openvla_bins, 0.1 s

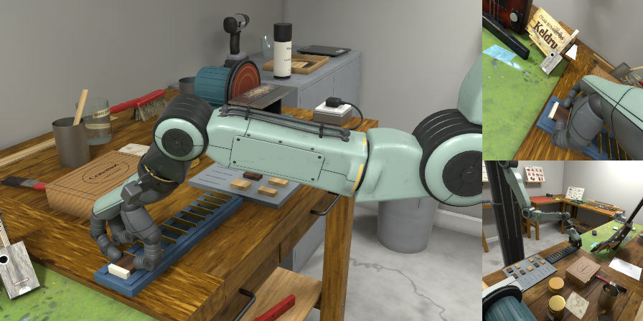R -175 163 722, 5 94 33, -85 -13 52, 18, tips 23 30 129, 23 81 131, 8 54 76, -13 51 67. Base. Camera 463, -2 -91 -41

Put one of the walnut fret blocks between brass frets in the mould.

128 130 128 132 126 133 7 128 128 128 128 128 128 128 128 128 128 128 128 128 128 128
